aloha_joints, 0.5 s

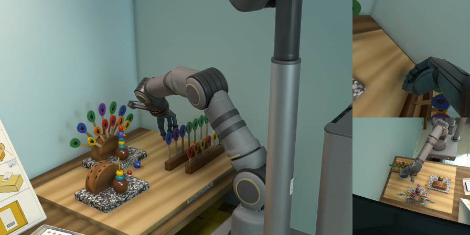R joints 3 31 -18 81 -30 60 86, 518 -233 93, 1 0 -100, 0 -100 0, 11, tips 13 28 104, 17 52 105, 3 50 105. Torso joints 473. Base. Camera -407 950 717, 56 -75 -35, -81 -59 -2
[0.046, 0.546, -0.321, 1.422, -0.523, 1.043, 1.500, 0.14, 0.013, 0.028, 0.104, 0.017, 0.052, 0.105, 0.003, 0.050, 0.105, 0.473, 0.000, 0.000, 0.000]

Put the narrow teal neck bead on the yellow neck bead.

[-0.195, 0.356, -0.286, 1.519, -0.571, 1.280, 1.669, 0.00, 0.013, 0.036, 0.102, 0.018, 0.047, 0.104, 0.003, 0.047, 0.104, 0.473, 0.000, 0.000, 0.000]
